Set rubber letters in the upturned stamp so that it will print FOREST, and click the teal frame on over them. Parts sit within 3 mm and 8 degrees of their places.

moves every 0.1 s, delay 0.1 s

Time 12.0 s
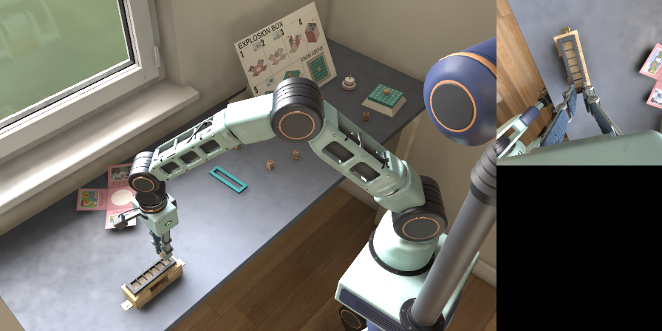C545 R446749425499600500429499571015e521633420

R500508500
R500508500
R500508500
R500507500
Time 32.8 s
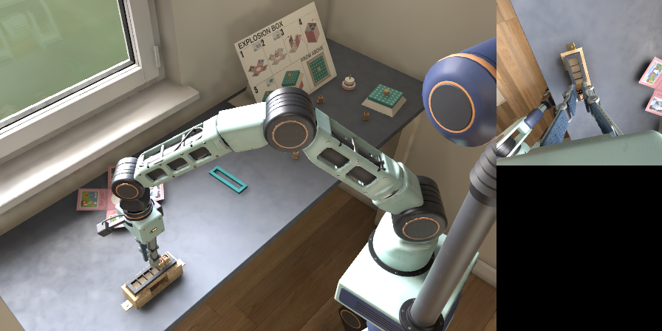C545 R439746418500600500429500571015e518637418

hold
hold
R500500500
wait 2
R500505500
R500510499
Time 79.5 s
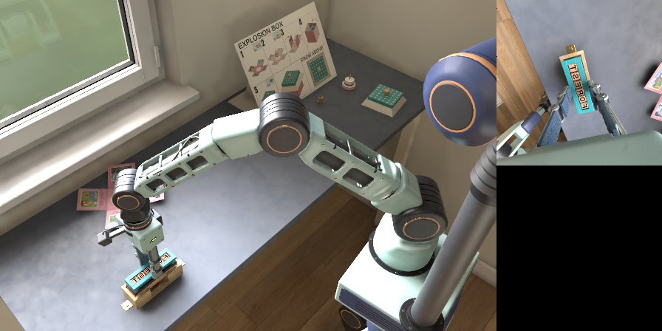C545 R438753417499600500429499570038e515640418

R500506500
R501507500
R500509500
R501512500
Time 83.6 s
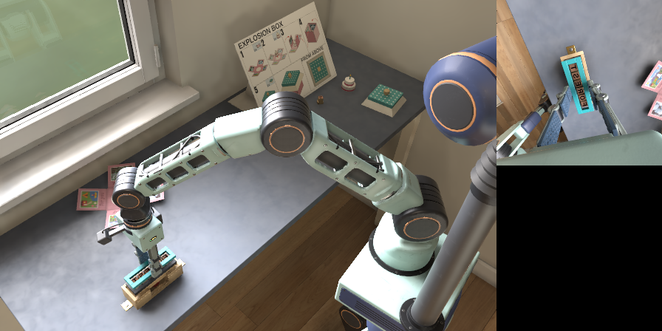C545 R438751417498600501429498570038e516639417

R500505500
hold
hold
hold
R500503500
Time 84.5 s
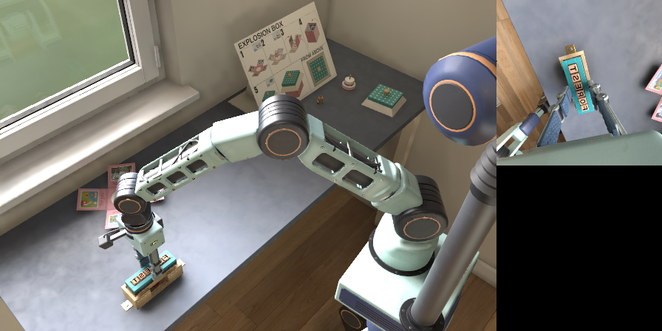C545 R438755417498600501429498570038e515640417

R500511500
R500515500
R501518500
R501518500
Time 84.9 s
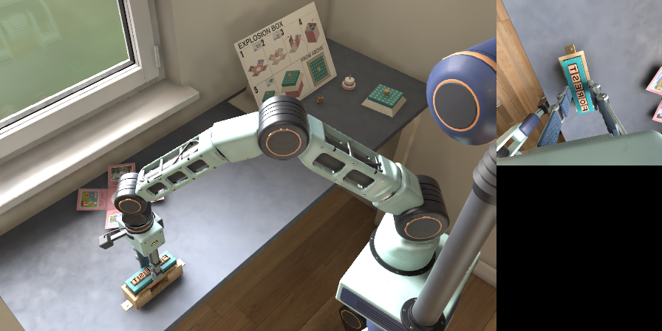C545 R438755417498600501429498570039e514641417

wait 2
R501512500
R501507500
R501503500
R501499500
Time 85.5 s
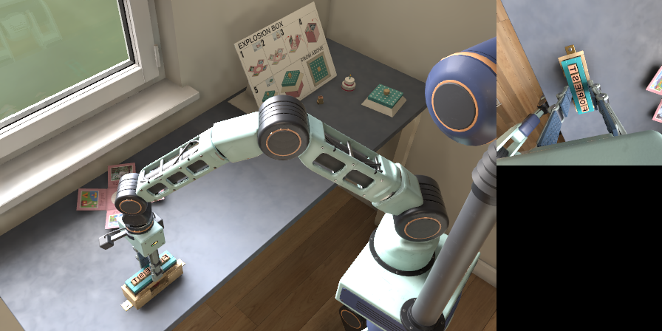C545 R438756417498600501429498570039e515641417

R501497500
R501496500
R501495500
hold
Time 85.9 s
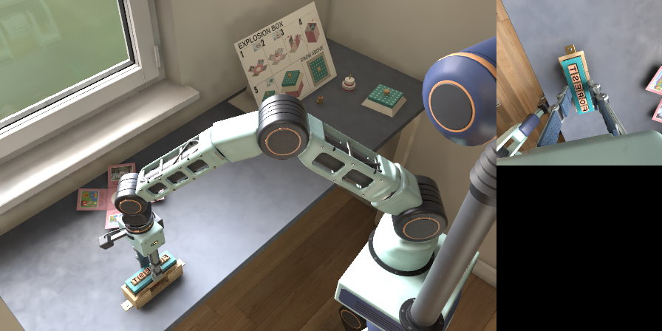C545 R438755417498600501429498570039e515640417

hold
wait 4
R501501500
R501503500
hold
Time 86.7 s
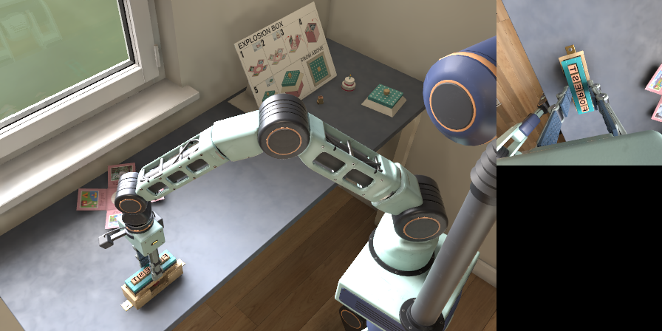C545 R438755417498600501429497570039e515640417

R501503500500500500513
hold
hold
hold
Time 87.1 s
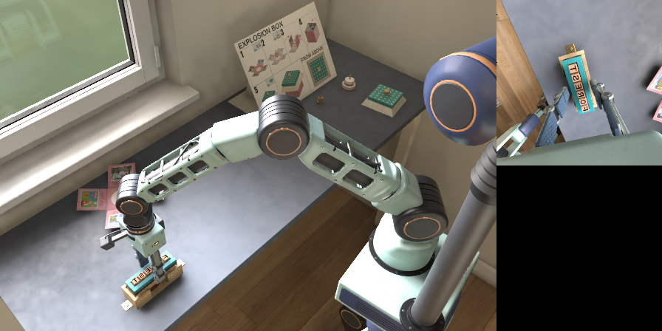C545 R438756417498600501429497570052e515640417

R499499500500500499508
R500494500
R501488500500500500500
R504476500
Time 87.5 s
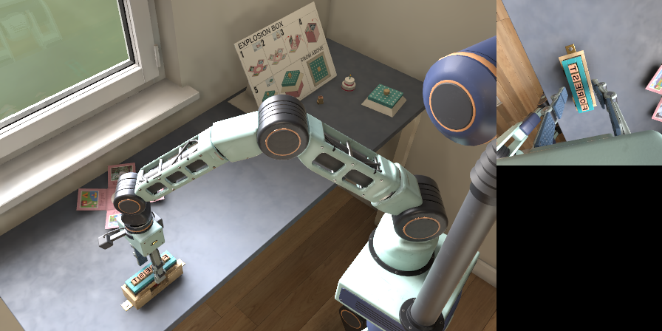C545 R438754417499600501429498570060e515641417

R508466500
R514460499
R520457499
R521462499
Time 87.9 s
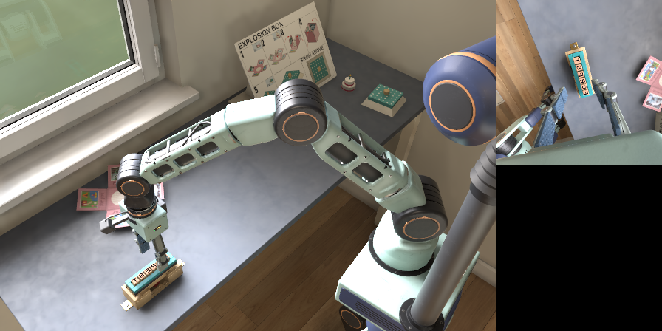C545 R443739417498600501429497570060e522632417

R519468500
R514479500
R508488500
hold
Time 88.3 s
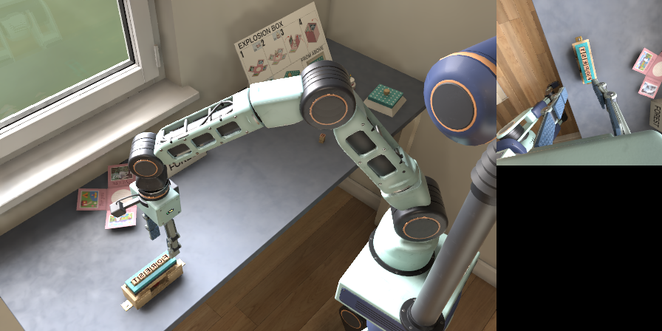C545 R450726417498600501429497570060e532623417

R500499499
hold
R500500500
hold
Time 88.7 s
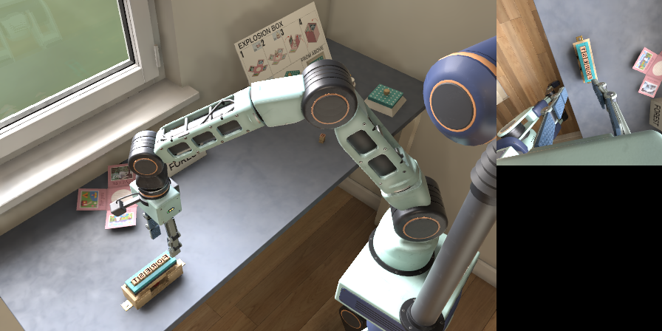C545 R450726416498600501429498570060e533622416

hold
hold
hold
hold
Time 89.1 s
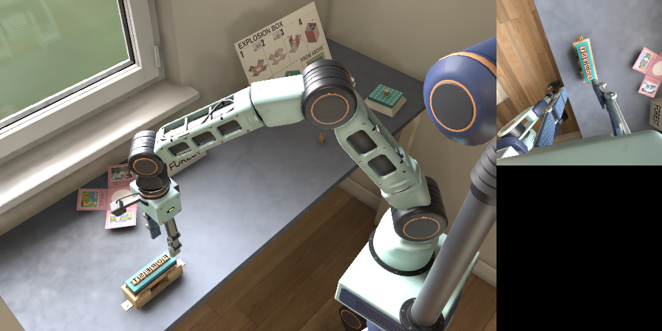C545 R450726416498600501429498570060e533622417

hold
hold
hold
hold
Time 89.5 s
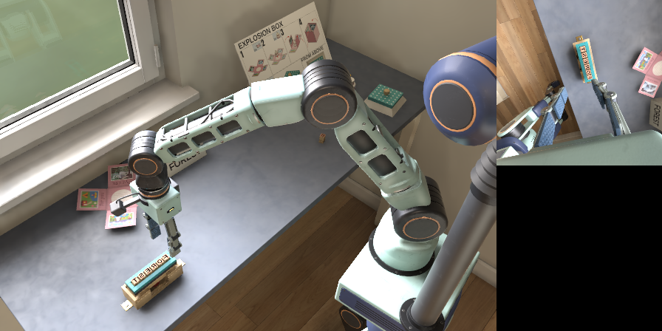C545 R450726416498600501429498570060e533622417

done
